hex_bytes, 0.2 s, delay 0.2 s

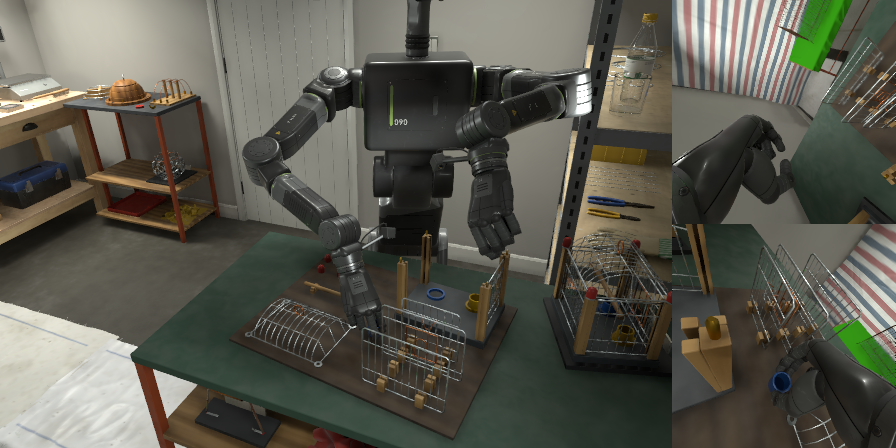R 54 722 878, 16 97 15, 22 12 -97, 25, tips 15 27 124, 24 66 126, 6 67 125, -10 40 64, -21 39 57. L 269 458 738, 47 86 -20, 54 -10 84, 5, tips 17 -33 106, 18 -61 108, 7 -44 74, -10 -41 66, -22 -39 60. Base. Camera 757, -2 47 88, 100 4 0

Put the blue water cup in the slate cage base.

83D7E46D3800800800E568008008008008008008008008008017FF7EB800800800800800800800800800F1C800800800800800800800800800800800800800800800800800800
